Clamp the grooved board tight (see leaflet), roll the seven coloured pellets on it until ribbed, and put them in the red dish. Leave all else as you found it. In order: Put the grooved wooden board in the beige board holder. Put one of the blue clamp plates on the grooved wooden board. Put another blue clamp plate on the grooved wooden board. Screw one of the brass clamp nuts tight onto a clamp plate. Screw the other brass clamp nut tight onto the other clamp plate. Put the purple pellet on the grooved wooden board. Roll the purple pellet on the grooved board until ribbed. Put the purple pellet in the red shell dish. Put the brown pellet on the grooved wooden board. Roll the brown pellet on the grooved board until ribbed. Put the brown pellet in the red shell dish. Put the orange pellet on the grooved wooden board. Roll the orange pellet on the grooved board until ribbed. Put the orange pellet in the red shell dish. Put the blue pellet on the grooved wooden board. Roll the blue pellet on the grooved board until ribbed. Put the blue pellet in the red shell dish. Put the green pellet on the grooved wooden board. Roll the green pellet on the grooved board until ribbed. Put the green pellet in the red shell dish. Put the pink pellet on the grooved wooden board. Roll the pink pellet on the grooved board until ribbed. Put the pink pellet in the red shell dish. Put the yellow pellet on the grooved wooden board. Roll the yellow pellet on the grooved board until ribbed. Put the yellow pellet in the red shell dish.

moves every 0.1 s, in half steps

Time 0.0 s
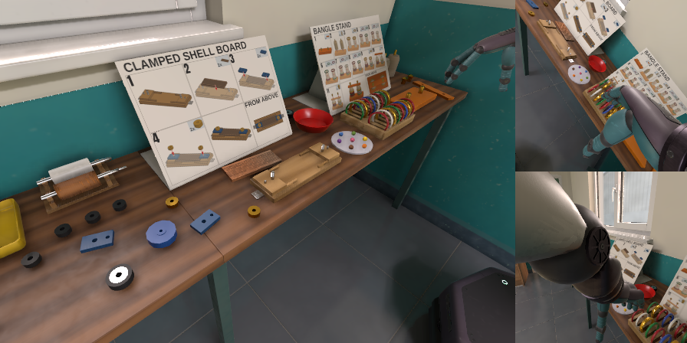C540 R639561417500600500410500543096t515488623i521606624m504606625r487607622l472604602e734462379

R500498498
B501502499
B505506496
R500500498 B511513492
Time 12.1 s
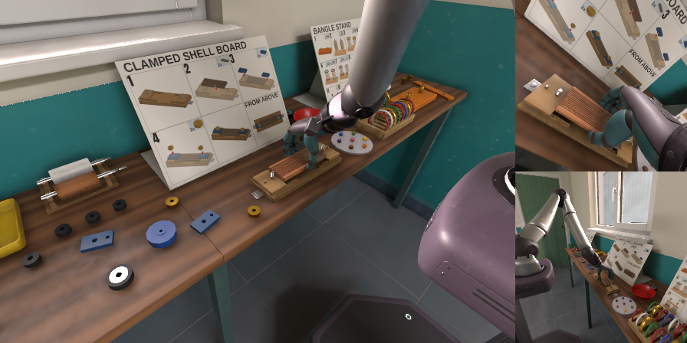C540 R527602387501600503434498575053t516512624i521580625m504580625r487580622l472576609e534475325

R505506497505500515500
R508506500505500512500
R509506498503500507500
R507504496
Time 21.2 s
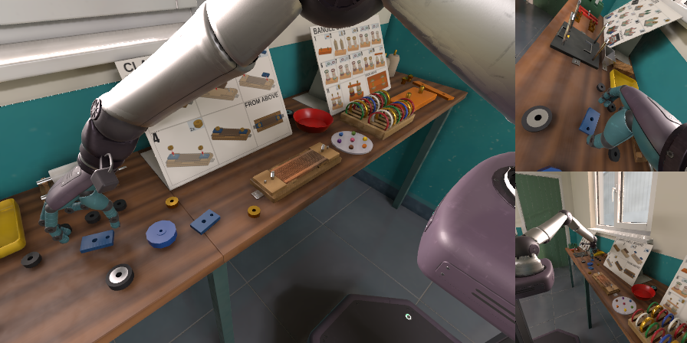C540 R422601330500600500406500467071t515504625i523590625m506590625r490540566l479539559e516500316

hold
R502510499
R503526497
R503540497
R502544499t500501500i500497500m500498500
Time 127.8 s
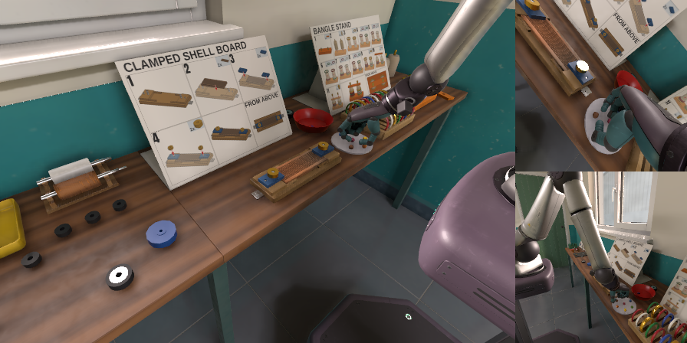C540 R571606413500600500413500549009t518530606i518564608m506544574r490540566l479539560e599472373

R488528499
R492528498t500504500i500495500
R499520498
R500510498i500495500
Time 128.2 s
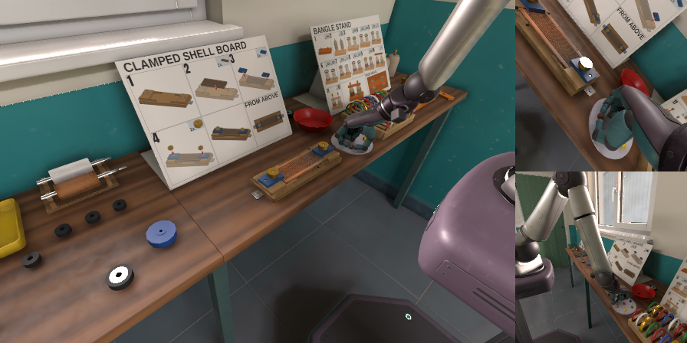C540 R570611413500600500413500549004t518533606i518561608m506544574r490540566l479539560e599475376

Rt500503501
hold
Rt500498500i500498499
Rt500499499m500500498r500500498l500500498
R500498498i500498499r500500497
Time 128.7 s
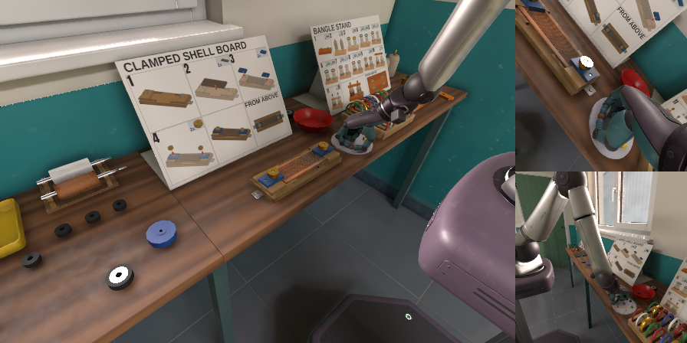C540 R570611413500600500413500549003t518533606i518558607m506544573r490540565l479539559e599476376

R500494498m500500497l500500498
R500490498i500498500l500500498
R500480498r500501499
R499462498
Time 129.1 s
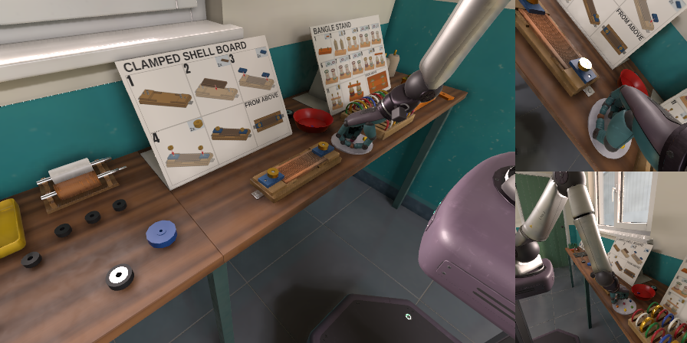C540 R570609413500600500413500549002t518533606i519557607m506544571r490541563l479539557e599475375

R493440494500494500500t500501500i500499500
R468424480500478500500
R439422461500456500500
R405442441500434500500t500501500i500499500
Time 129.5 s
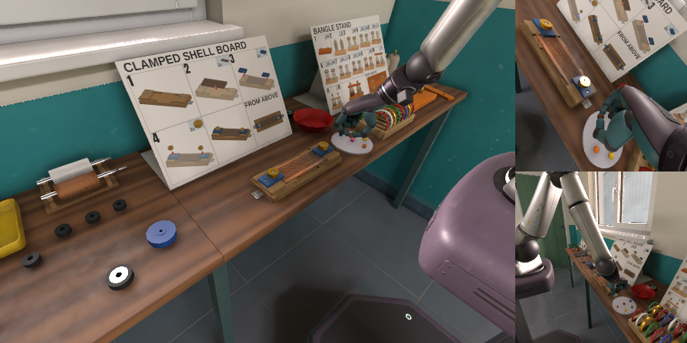C540 R564598409500600500407500536001t518534606i519557608m506544570r490541563l479539556e596467367

R382468427500416500500
R369490418500408500500m500500501l500500501e439504498
R366498415500404500500r500500501e433514505
R369504418498406500500e428520508
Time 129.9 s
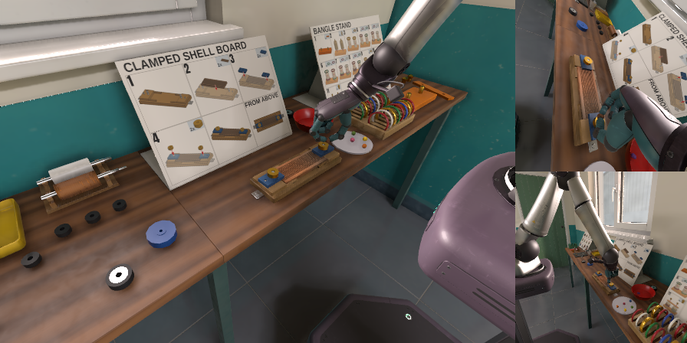C540 R543595396500600501401500485000t518535606i519556608m506543571r490541563l479539557e586466365

R377508421498410500500m500500501e422526510
R391526431500418500500r500499501l500500501e421538520
R409542441500430500500m500500502e428548528
R439554461500452500500
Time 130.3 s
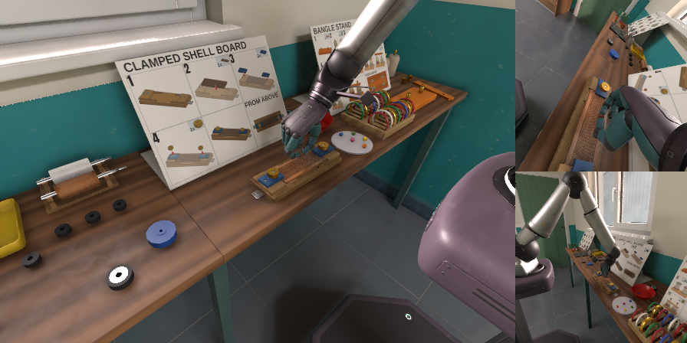C540 R525600385501600500418501443000t518535606i519556608m506543572r490540564l478539558e573471367

R466554478500472500500
R488538491
R497520495500496502500
hold
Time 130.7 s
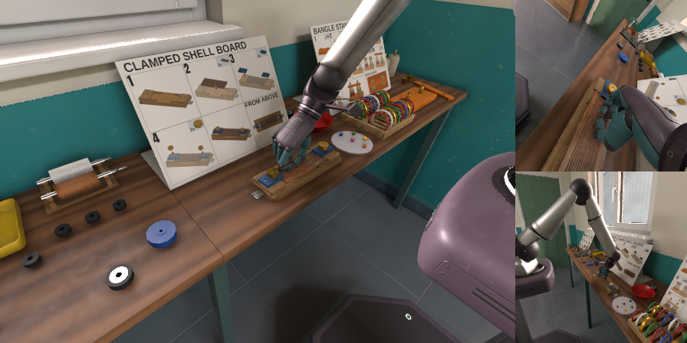C540 R522606383500600500423500436000t518535606i519556608m506543573r490540565l478539558e568477371

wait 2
Rr500500501
Rt500499500i500501500l501500501
Rt500498500i500504500m500500501
Rt500497500i499505500
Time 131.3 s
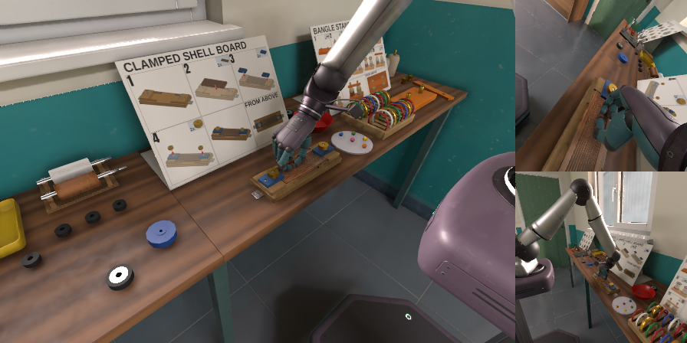C540 R522606383500600500423500436002t518534606i519558608m506543573r491540565l479539559e569477372

Ri499505500l500500501
hold
R502496500i500501500
R502488500
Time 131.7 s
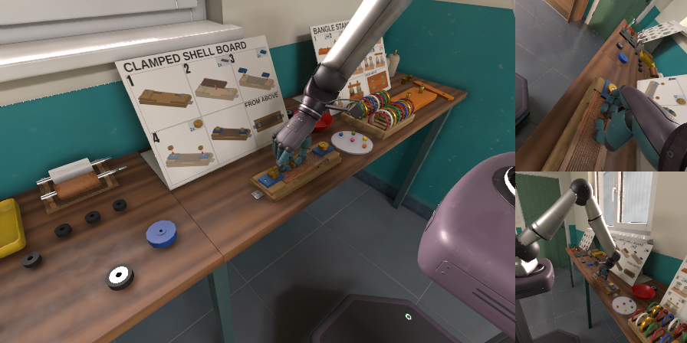C540 R522606383500600500423500436006t518532606i518562608m506543574r491540566l479539560e569477372

R500478500t500502501i500499500
R497476497t500503499i500496498l500500499
R494480492t500504500i500495500l500499500
R494490492t500504500l501500500
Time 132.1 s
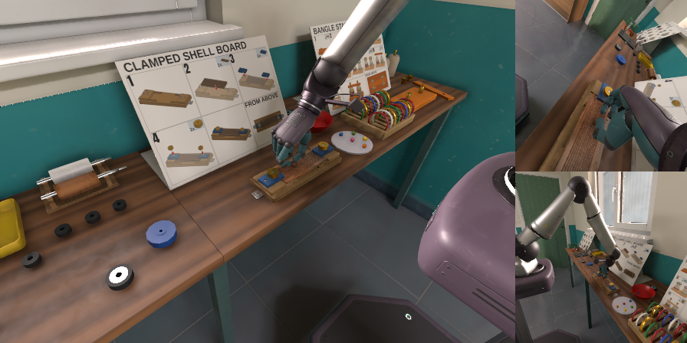C540 R521603382500600500423500436001t518535606i518559607m506543574r491540566l479539559e569475370

R494498492i500497501l500500501
R497510495
R500516498t500498500
R514514510t500502498i501495497m500501499r500500499l500500498
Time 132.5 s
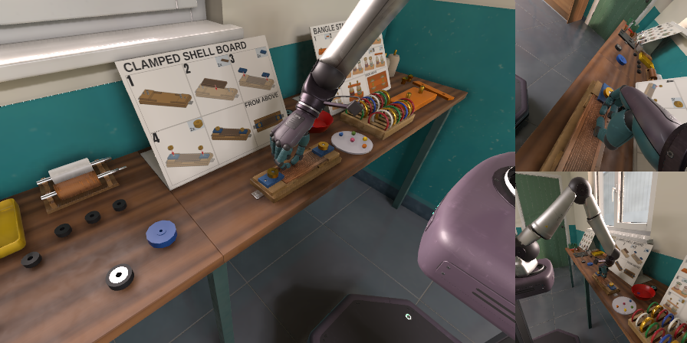C540 R521604382500600500423500436000t518536606i518557608m506543574r491540566l479539560e568476370

R529508523t500501500i500499500m500501501r500500501l500500499
R547502536t500502499i500496499m500501500r499500500
R556500542t500500501i500502501m500500501r500500501
R556498542e529506517
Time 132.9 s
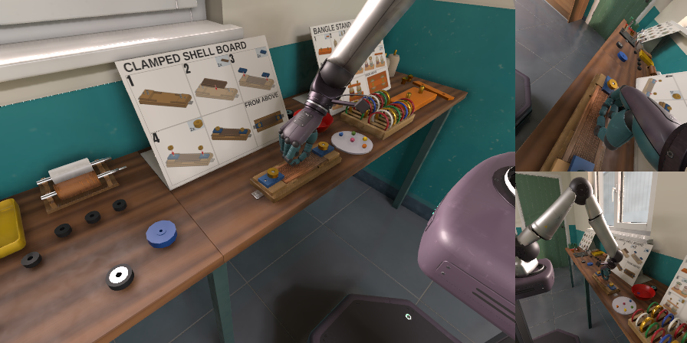C540 R528605388500600500423500436000t518538605i519555607m506544574r490540566l478539559e570477372

R549498536t500499502
R519500515t500500501
R490500489
R460500468i499501501
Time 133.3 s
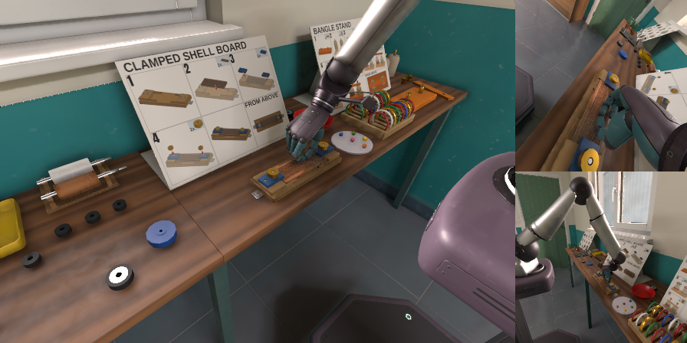C540 R530605390500600500423500436000t518538607i519556607m506544574r491540566l478539559e573477373

R449498457
R447498455
R456500461
R483500484
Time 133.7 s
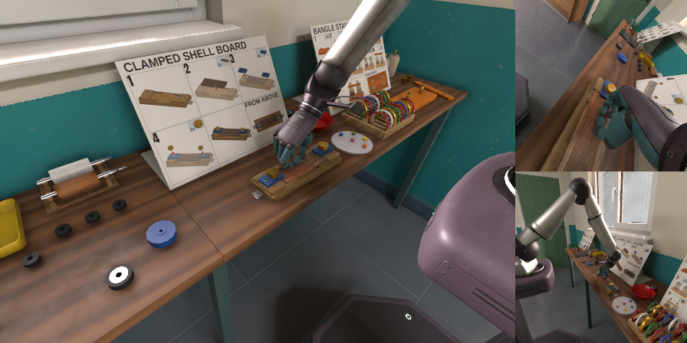C540 R522605383500600500423500436000t518538607i518557608m506544574r491540566l478539559e568476371

R512500509e509502506
R540498530e523504514
R554498542t499499500e529506517
R556500542e527506517
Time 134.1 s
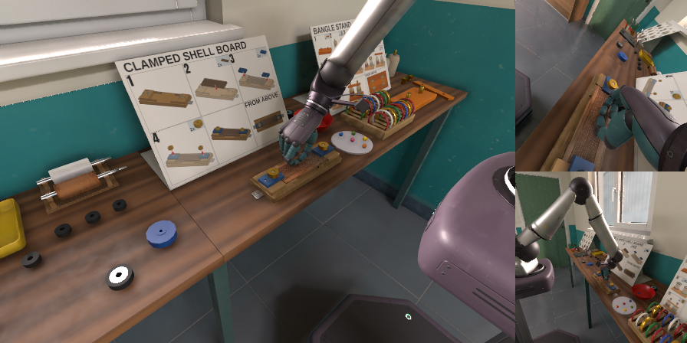C540 R528605388500600500423500436000t517538607i518557608m506544574r491540566l478539559e571477372

R550498539
R532490522i500499500
R509480504
R469480474
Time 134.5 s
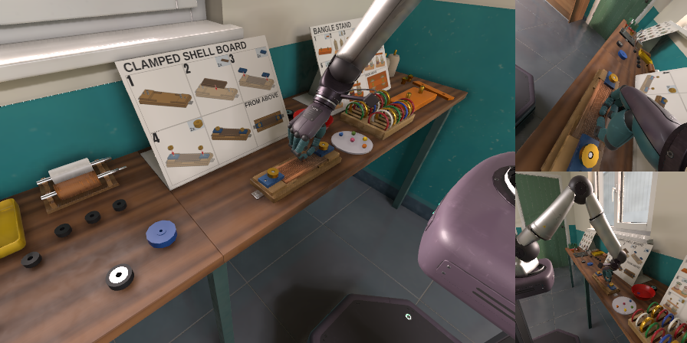C540 R532603391500600500423500436000t517537607i518556608m506544574r491540566l478539559e574477373

R438490450
R438506448t501500500
R461516466
R502516499
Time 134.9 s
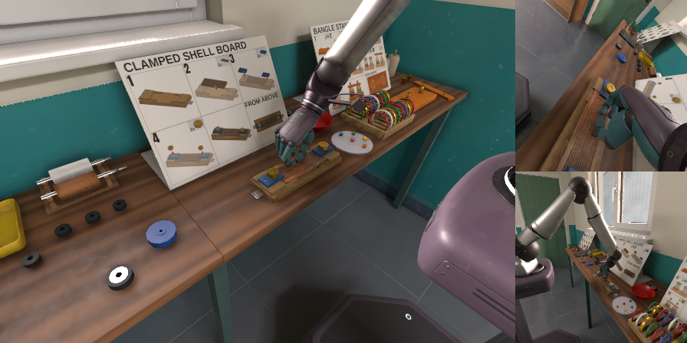C540 R524604384500600500423500436000t518537607i518556608m506544574r491540566l478539559e569476370

R533510524e519510517
R556502542e530508520
R557500544
R530498521
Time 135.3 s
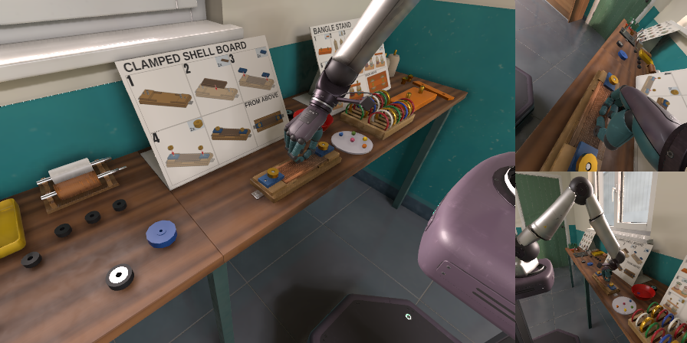C540 R531605390500600500423500436000t518537607i518556608m506544574r491540566l478539559e572477373

R496500493
R466500471t499501500
R457498463t500497500i500504500
R469490474
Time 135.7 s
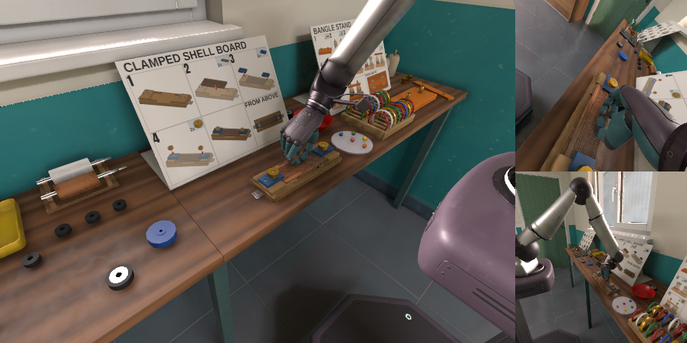C540 R527605387500600500423500436000t517537606i519558608m506544574r491540566l478539559e571477372

R486480489t500493500i500505500
R508476518t500494501i499505499
R524480539t500496500
R524488539
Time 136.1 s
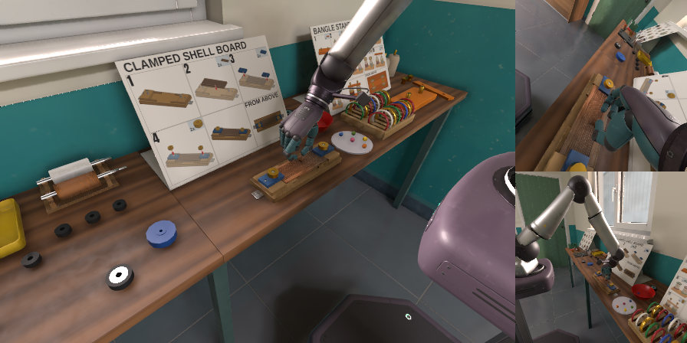C540 R527602390500600500423500436008t518530607i518563607m506544574r491540566l478539559e571475370

R515494522i500501500
hold
R502498500
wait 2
R503506495500516500500e514498503
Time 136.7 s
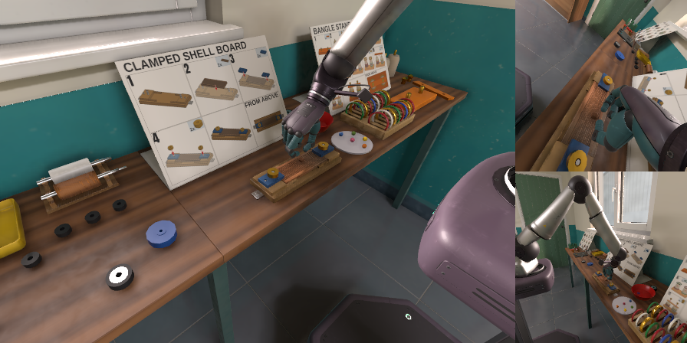C540 R528601391500600500423500436008t518530606i518564608m506544574r491540566l478539559e571476371

R504514493500532500500
R504524491500536500500
R504530493500528500500t500505500i500495500
R503524495500516500500
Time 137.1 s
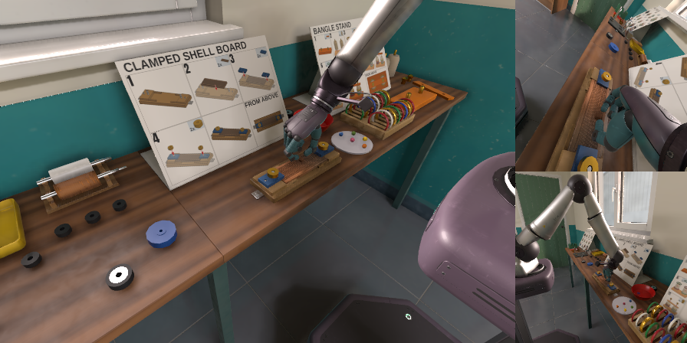C540 R529605390500600500413500450007t518531606i518563608m506544574r491540566l478539559e574476372

R503514497
Rt500500499i500499499
Rm500500498r499500498l501500499
Rl501500498
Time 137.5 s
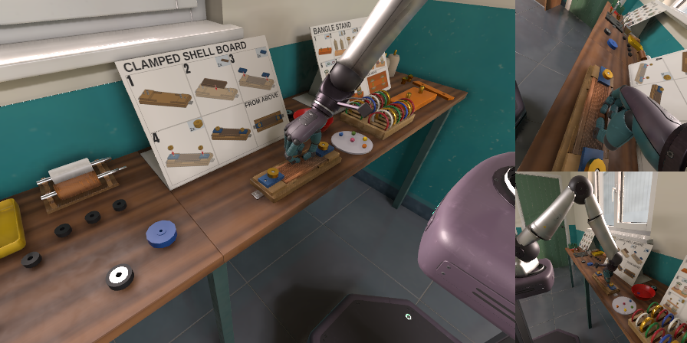C540 R529607390500600500412500453002t518534606i518559607m506543574r490540566l479539559e574477373

Rm500500497r500500497
R500498500i500499500r500501498
R500496500l500501499
R500490500
R502482499t500501500
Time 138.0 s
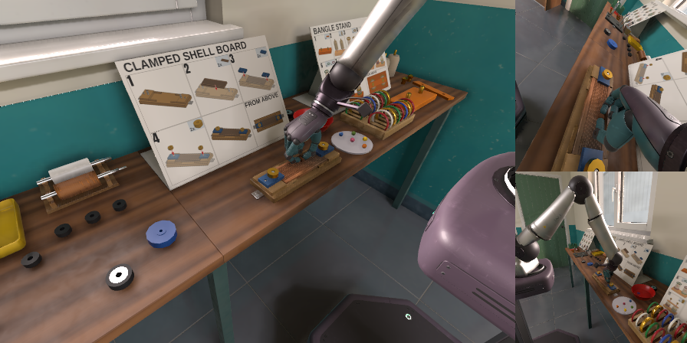C540 R529606390500600500412500453002t518534605i518559607m506543571r490541563l479540557e574476373

R504464501502502500500
R505450512502506500500
R517448543500520500500
R529458579500536500500e524486493
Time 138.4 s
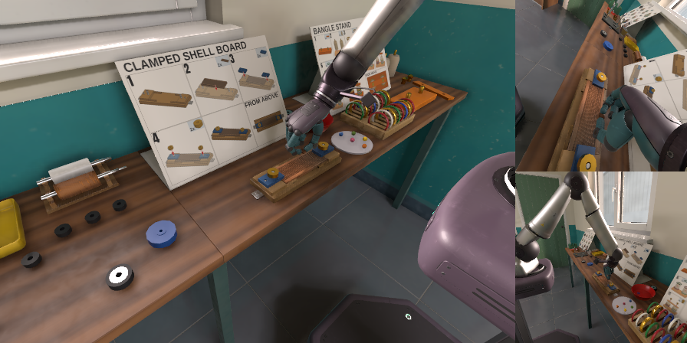C540 R529599392500600500410500456001t518535606i518559607m506543571r490541563l479540557e575472369

R542476611500550500500e530502511
R547488630500558500500e529514523
R552496636500560500500
R552498638500562500500
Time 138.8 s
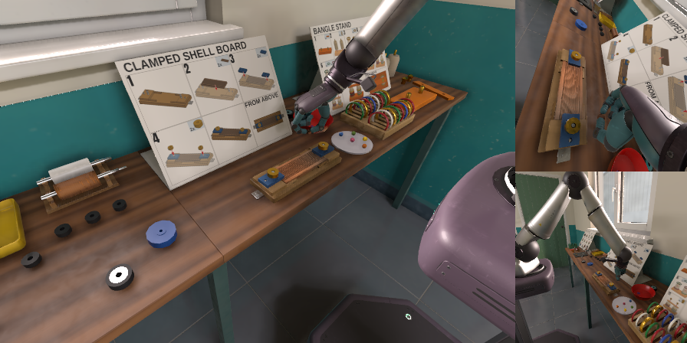C540 R536597412500600500401500485001t518535606i518559607m506543571r490541563l479540557e580473372

R552500636500562500500
R549502633502562500500
R546508626502558500500
R541516614502552500500e509538533
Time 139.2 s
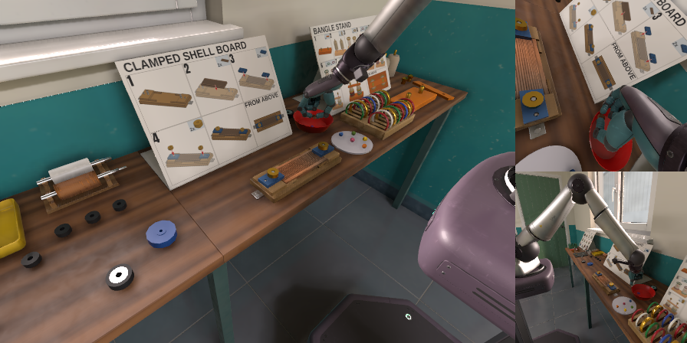C540 R544597434500600499402500520001t518535606i518559607m506543571r490541563l479540557e581478377

R534524590502544500500
R526528566502534500500
R516522537
hold
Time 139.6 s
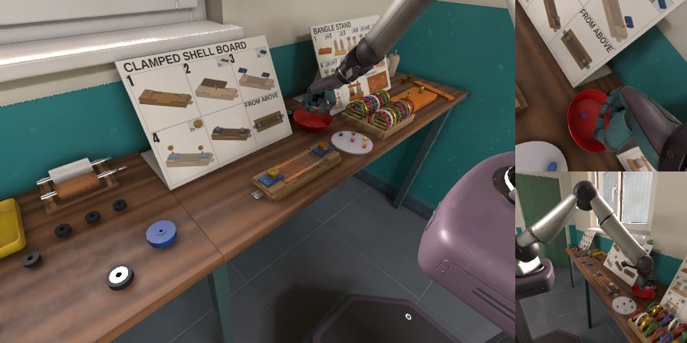C540 R548601447500600499408500540001t518535606i518559607m506543571r490541563l479540557e582484381

hold
R500498500
hold
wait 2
R500514498t500502500i500499500
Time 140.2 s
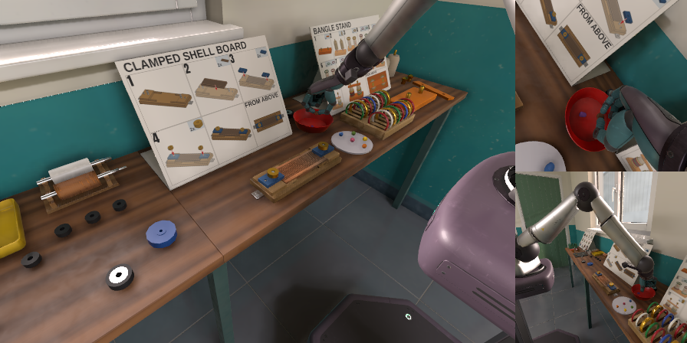C540 R549602448500600500409500541001t518535606i518559607m506543571r490541563l479540557e582484382

R500528498t501504499i501496499m500500499r500500499l500500499
R501540496500502500500t501507497i501493497m500500497r500500497l500500498
R501538496
R500528498i500496499m500500497r500500497l501501498
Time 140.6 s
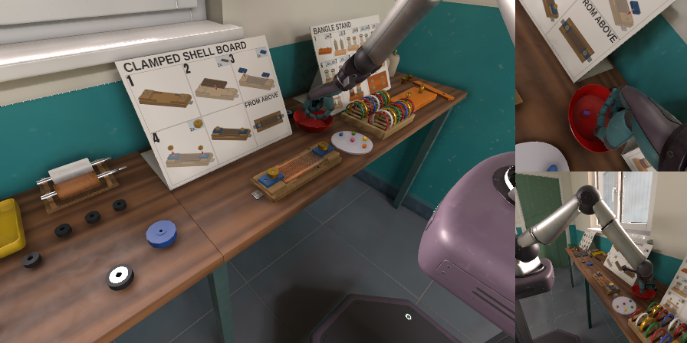C540 R549607448500600500409500541000t518539604i519554605m506543568r490541560l478540555e582488384

R500518498t500502500i500498500m500500498
Rt500500501i500501501m500500501r500500501l501500500
R500502498t499496501i499505501m500501503r500499503l501498503
Rt499493501i499508501m500500504r500499506l500499503
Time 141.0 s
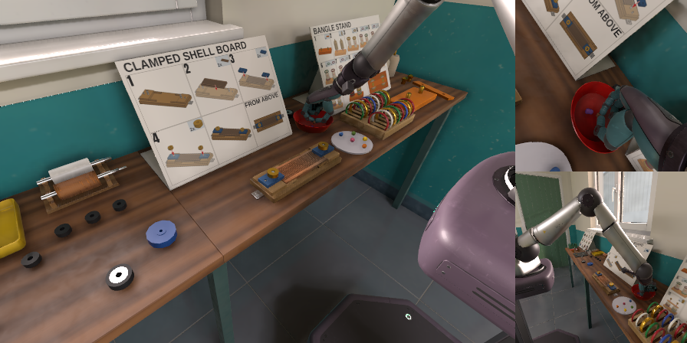C540 R549610448500600500409500541000t518538605i519556607m506544568r490540561l479540555e582489385

Rt499493501i499507501r500500505
Rt500496501m500500502l500500502
R500496498m500500502
R500476498m500500502r500500501l500500502
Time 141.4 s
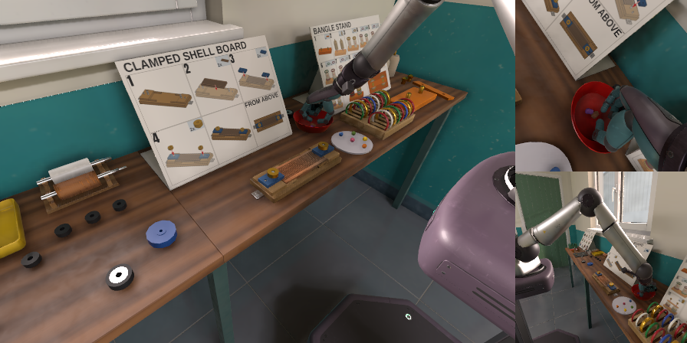C540 R549610448500600500409500541006t518532606i518563608m507544571r490540565l479539558e582489385

R501452496m500500502
R506422491500496500500i500499500m500500502l500500501e500450467
R519408480500492498500t500499500i500501500e506440458
R546424453500480500500
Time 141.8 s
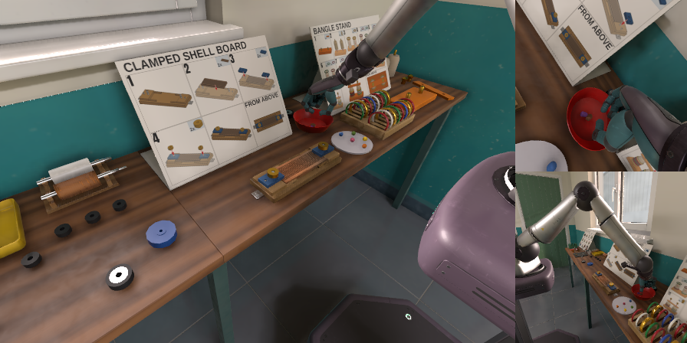C540 R549600447500600500408500540006t518532606i518563608m507543574r490540566l479539559e582482380

R573454427500470500500t500498500
R592482407498462500500t500499500
R598496400498458500500t500499500i500501500
R598508400498456500500t500499500e555480486
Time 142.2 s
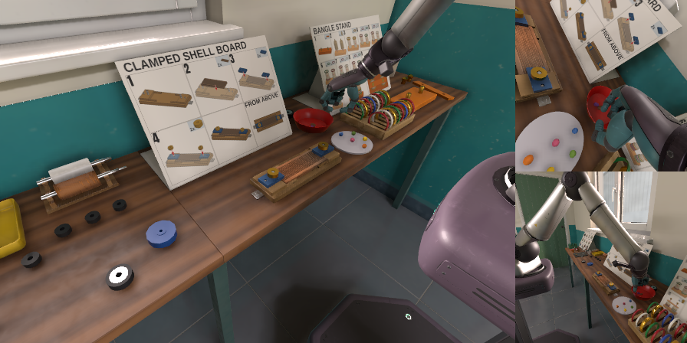C540 R563594434500600501403500522008t518530606i518564608m507543574r490540566l479539559e589475375

R593518403498458500500e555490493
R582534415500462500500e550504506
R568548428500466500500
R552558446500474500500
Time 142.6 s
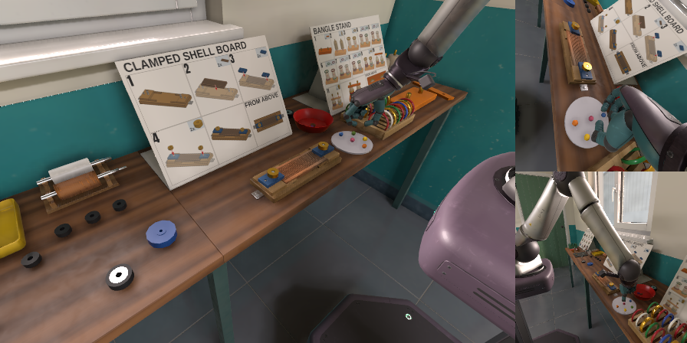C540 R577598420500600501400500500009t518530606i518564608m507543574r490540566l479539559e598474375

R535554463498482500500
R519538480498490500500
hold
hold
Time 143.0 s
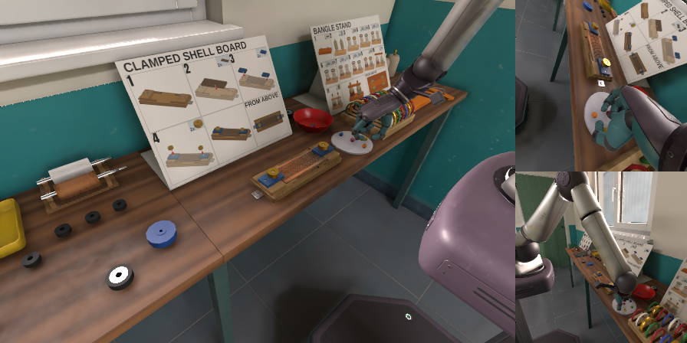C540 R581606416500600500400500492009t518530606i518565608m507543574r490540566l479539559e600478378

hold
hold
R496508493
R491518488
R491528488
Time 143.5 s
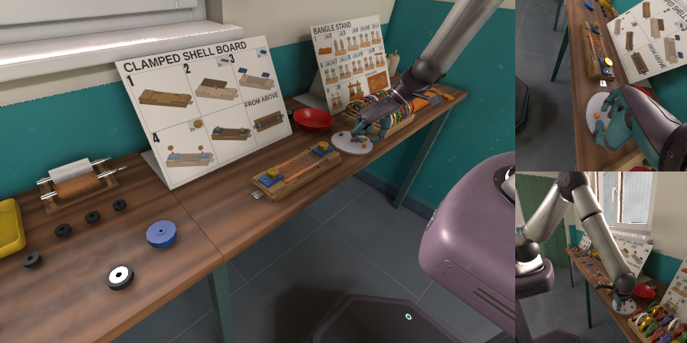C540 R581607415501600500400501492009t518530606i518565608m507543574r490540566l479539559e600479379

R494530492t500505500i500495500
R499522496
R500510498i500495500
hold
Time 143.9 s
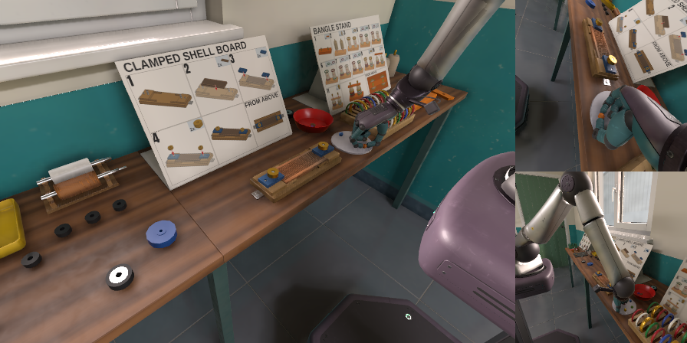C540 R580611414500600500400500492002t518534606i518559608m507543574r490540566l479539559e600481381

Rt500501500
Rt500498499i500498499r500500499
Rt500498499m500500498r500500498l500500499
Rt500499499i500498499l500500498
R500496498m500500497r500501498
R500490498i500499500r500501498
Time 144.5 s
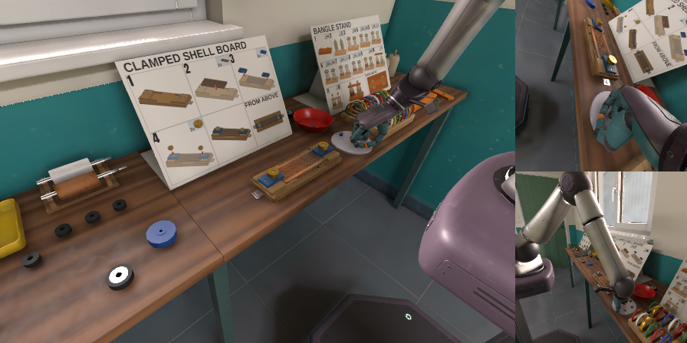C540 R580611414500600500400500492002t518533605i519557607m507544571r490541564l478539557e600481381

R500482498l501500499
R499462498
R495442497500498500500i500499500
R471424485500490500500e482448455
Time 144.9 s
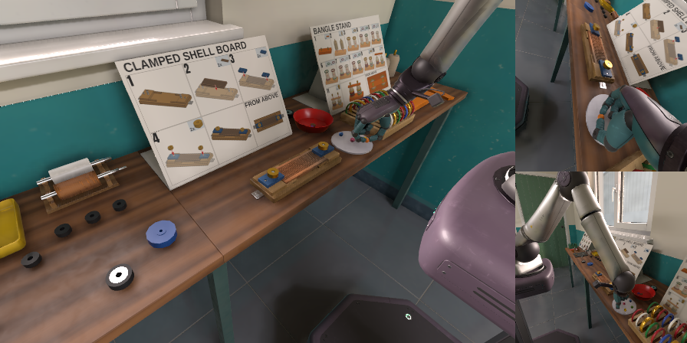C540 R580604414501600500400501491001t518533605i519557607m507543571r490541563l479539557e599478378

R442420468500482502500
R407440449500472502500t500501500
R384464435500466500500
R369488428500462500500
